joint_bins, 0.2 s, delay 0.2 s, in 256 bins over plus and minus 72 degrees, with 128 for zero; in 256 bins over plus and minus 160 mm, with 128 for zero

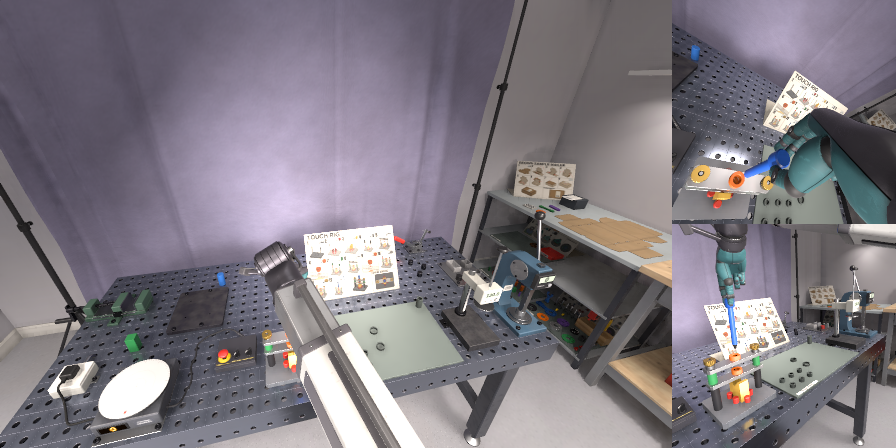R joints -25 105 102 -24 -76 40, 670 224 1160, 0 -1 -100, 97 -26 0, 18, tips 15 29 122, 24 63 123, 6 62 123, -8 28 64, -17 31 57. Torso joints 712. Base. Camera 44 162 1720, 88 -11 -47, -12 -99 0

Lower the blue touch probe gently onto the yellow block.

128 128 128 128 128 128 10 128 128 128 128 128 128 128 128 128 128 128 128 128 128 128 128 128 128 128
